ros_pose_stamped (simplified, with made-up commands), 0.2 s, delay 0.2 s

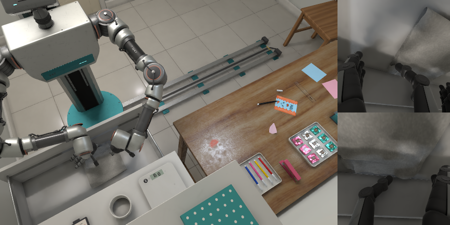R 464 -103 641, -29 -2 -96, 18 -98 -3, 83, tips 0 -11 145, 23 100 132, 0 89 139, -23 99 132. L 526 32 651, -26 -12 -96, 33 -94 2, 70, tips 0 12 145, 23 -76 146, 0 -76 146, -23 -76 146. Base. Camera 1050 30 1857, -42 25 -87, 51 86 1
right_pose: {position: {x: 0.4636, y: -0.1031, z: 0.6413}, orientation: {x: -0.985, y: -0.091, z: 0.146, w: 0.004}}
right_gripper: {position: 0.0827}
right_thumb: {thumb_x: 0.0000, thumb_y: -0.0110, thumb_z: 0.1452}
right_index: {index_x: 0.0230, index_y: 0.0998, index_z: 0.1317}
right_middle: {middle_x: 0.0000, middle_y: 0.0894, middle_z: 0.1386}
right_ring: {ring_x: -0.0230, ring_y: 0.0989, ring_z: 0.1317}
left_pose: {position: {x: 0.5256, y: 0.0325, z: 0.6506}, orientation: {x: 0.975, y: 0.166, z: -0.142, w: 0.035}}
left_gripper: {position: 0.0702}
left_thumb: {thumb_x: 0.0000, thumb_y: 0.0122, thumb_z: 0.1450}
left_index: {index_x: 0.0230, index_y: -0.0761, index_z: 0.1456}
left_middle: {middle_x: 0.0000, middle_y: -0.0757, middle_z: 0.1457}
left_ring: {ring_x: -0.0230, ring_y: -0.0760, ring_z: 0.1456}
base: {forward: 0.0000, left: 0.0000, turn_left: 0.000}

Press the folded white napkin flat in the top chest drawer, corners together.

right_pose: {position: {x: 0.4636, y: -0.1033, z: 0.6413}, orientation: {x: -0.985, y: -0.091, z: 0.146, w: 0.005}}
right_gripper: {position: 0.0831}
right_thumb: {thumb_x: 0.0000, thumb_y: -0.0112, thumb_z: 0.1452}
right_index: {index_x: 0.0230, index_y: 0.1023, index_z: 0.1293}
right_middle: {middle_x: 0.0000, middle_y: 0.0890, middle_z: 0.1389}
right_ring: {ring_x: -0.0230, ring_y: 0.0992, ring_z: 0.1323}
left_pose: {position: {x: 0.4955, y: 0.0343, z: 0.6461}, orientation: {x: 0.988, y: 0.037, z: -0.147, w: 0.020}}
left_gripper: {position: 0.0704}
left_thumb: {thumb_x: 0.0000, thumb_y: 0.0120, thumb_z: 0.1450}
left_index: {index_x: 0.0230, index_y: -0.0765, index_z: 0.1461}
left_middle: {middle_x: 0.0000, middle_y: -0.0761, middle_z: 0.1455}
left_ring: {ring_x: -0.0230, ring_y: -0.0754, ring_z: 0.1454}
base: {forward: 0.0000, left: 0.0001, turn_left: 0.000}
